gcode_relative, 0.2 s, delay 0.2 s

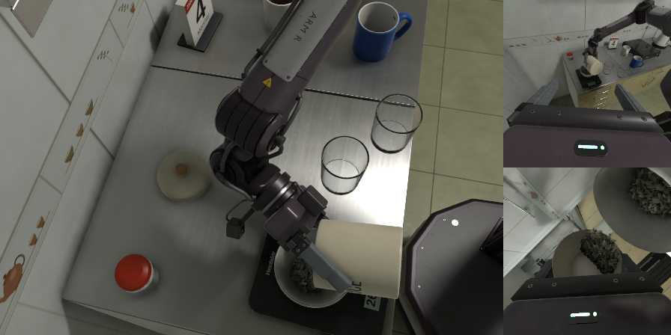R 427 -332 152, 6 96 -28, -60 -19 -77, 96. L 435 51 412, 4 -90 -43, -100 -3 -3, 110. Camera 592 -302 813, -27 -31 -91, -65 76 -7

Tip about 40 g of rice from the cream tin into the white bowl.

T1 G91 G1 X-3.9 Y3.2 Z0.6 A-1.0 B-1.0 C0.0 S85.7
T2 G91 G1 X-2.7 Y1.7 Z0.9
